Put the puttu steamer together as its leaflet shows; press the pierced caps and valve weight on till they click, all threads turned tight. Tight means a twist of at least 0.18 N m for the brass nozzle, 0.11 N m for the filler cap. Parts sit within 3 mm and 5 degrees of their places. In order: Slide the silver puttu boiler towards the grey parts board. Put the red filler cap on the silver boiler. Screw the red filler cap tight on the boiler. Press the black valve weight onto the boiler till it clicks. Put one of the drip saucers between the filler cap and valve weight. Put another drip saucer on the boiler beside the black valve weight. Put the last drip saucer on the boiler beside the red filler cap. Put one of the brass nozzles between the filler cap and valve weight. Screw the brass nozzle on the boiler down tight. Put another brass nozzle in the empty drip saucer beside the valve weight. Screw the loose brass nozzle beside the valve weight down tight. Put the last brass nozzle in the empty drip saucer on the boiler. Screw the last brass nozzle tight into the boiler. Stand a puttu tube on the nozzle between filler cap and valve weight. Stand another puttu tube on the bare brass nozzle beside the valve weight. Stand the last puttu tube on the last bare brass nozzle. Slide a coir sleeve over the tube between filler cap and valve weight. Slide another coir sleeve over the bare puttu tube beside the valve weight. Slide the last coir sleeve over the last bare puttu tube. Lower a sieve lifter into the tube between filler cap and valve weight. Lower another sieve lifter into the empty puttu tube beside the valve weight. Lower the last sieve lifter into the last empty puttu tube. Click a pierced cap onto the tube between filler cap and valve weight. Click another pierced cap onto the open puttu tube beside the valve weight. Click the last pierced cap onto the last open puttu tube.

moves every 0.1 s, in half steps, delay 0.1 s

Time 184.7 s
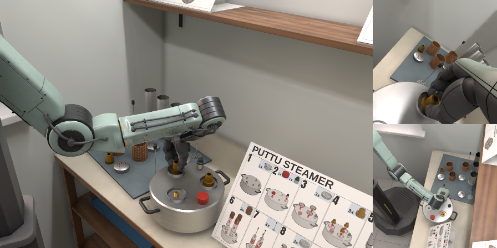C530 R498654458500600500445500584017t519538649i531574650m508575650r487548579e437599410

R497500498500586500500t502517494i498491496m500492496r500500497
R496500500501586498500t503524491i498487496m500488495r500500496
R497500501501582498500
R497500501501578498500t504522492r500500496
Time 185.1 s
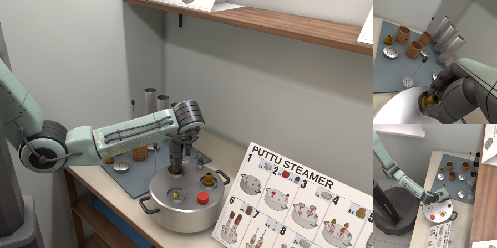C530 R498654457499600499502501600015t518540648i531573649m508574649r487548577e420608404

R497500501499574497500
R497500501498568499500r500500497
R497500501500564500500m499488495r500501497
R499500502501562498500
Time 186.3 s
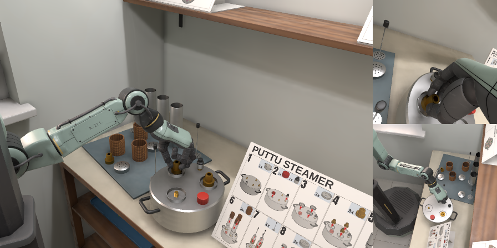C530 R497654458500600500600500506014t520540648i531573650m508573649r486551568e397614404

R501498503497566501500
R501500503497570501500
R501498503500574500500
R502498501499580502500
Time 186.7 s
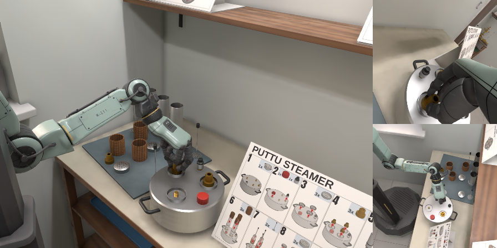C530 R497654458500600500593500463013t520540648i532573650m507572649r486552568e404612412

R502498501499578502500
R502498501497548501500
R500498500499516502500
hold
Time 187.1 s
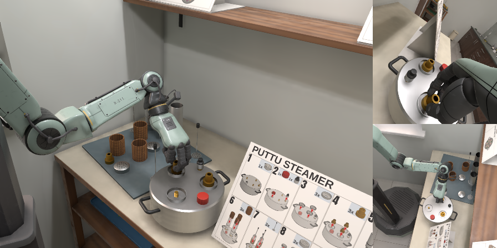C530 R497655459501600500557499418013t519540648i532573650m507572649r486552568e413607423

Rt503519494i497489496m501492497
R500498500499500502500t502514496i498492498m501495498
Rt501505499i499497499m500498499
R500498500500498500500t500500499i501500500m499500500
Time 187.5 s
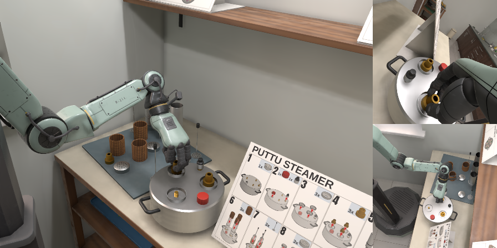C530 R497654458500600500556500417014t520540648i531573650m508572649r486552568e414606423

Rt500500499m499500500
R500500500500496500500t500500499i500501500m500501500
R500500500500466500500t501500500
R498500499502432501500t500498500i499503499m500503499
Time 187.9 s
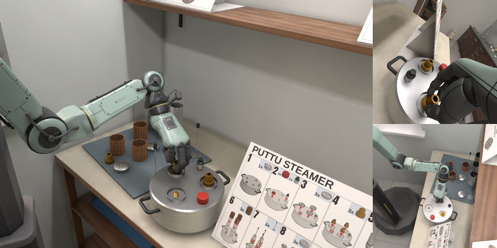C530 R497654458500600499557500418017t519538648i532574650m507574650r486552568e414606423

R498500496502420501500i500502500
R498500496500422500500
R498500499501426498500i500501500m500501500r500498503
R500500500501432498500t500499501m501501501r500497507
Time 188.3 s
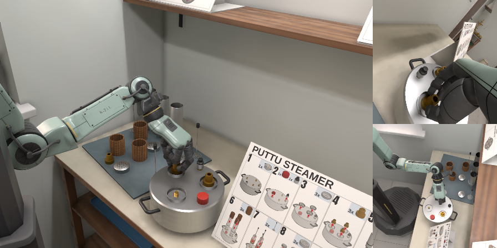C530 R497654458499600499592501461021t520536648i532577650m507576649r486552568e404612412

R500502500500436500500i499501500r500497508
R498502499502438501500t500499501r500498508
R499500497503440499500
R499500497503442499500r500500503
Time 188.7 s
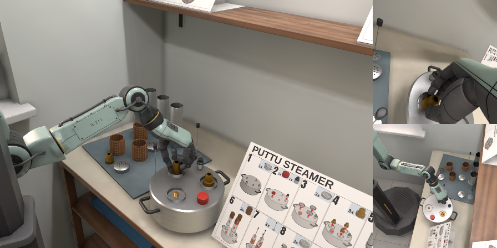C530 R497654458499600499599501511024t519535649i531578650m508577650r486548576e398614404

R499502497502442501500r500500502
R501502498502442501500
R502500501502442501500
R500500500502440501500
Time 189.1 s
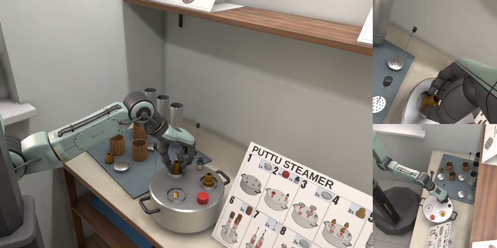C530 R497654458500600499585500553024t519535649i531578650m508577650r486548579e398614401

R501500498502440501500
R501500498501438503500
R500500500501434503500
R502500501501430503500
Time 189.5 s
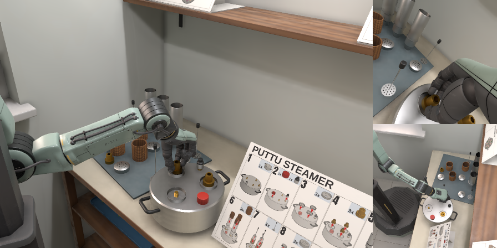C530 R497654458500600500552500586024t519535649i531578650m508577650r486548580e406612402

R503500499499426502500
R501500498499420502500
R501500498501416503500
R502500501501412503500
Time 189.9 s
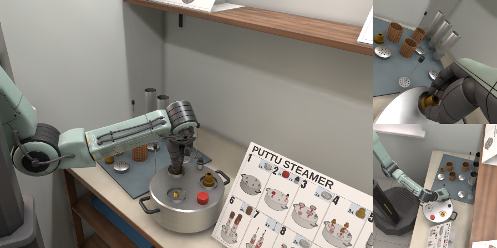C530 R498654457501600500497501600024t519535649i531578650m508577650r486548580e421607405

R502500501498418503500
R499498502498450503500
R497498501499484502500
hold
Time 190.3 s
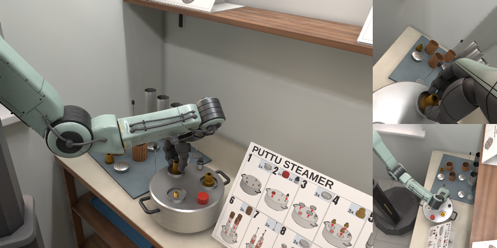C530 R498654458500600500445500583024t519535649i531578650m508577650r486548580e437599410

hold
hold
hold
R502502501
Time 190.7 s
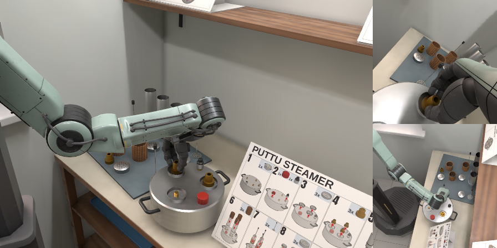C530 R498654458500600500444500583024t519535649i531578650m508577650r486548580e437599410

R502500501
R500500500
hold
hold
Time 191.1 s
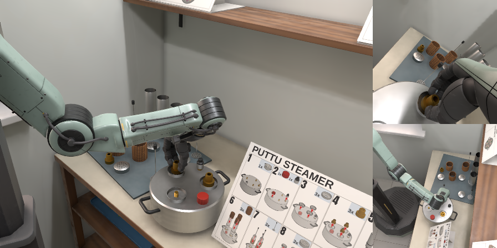C530 R498654458500600500444500583024t519535649i531578650m508577650r486548580e437598410

R500500500500498500500t500502500i500499500m500499500
Rt500505500i500495500m500495500
Rt500505500
R500500500500508500500t500502500i500495500m501500500
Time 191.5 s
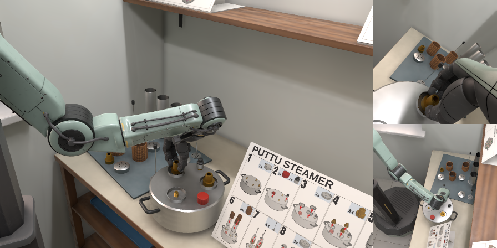C530 R498654458500600500444500583021t519536649i531577650m508577650r486548580e437598410

R498500499500538500500i500499500m501500500
R497500498500570500500t501511497i499496498m500496498r500500498
R497500498500584500500t502520494i498491497m499490497r500500496
R497500498498586499500t503526491i498488496m499488495
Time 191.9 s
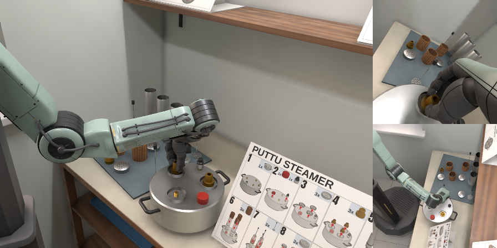C530 R498654458499600500469500595017t519538649i531574650m509574650r486548579e430603407

R497500501499584497500m499488495r500500496
R497500501501578498500i498487496m499487495r500500497
R497500501501574498500i498488496r500500497
R497500501499570497500t504524491r500501497
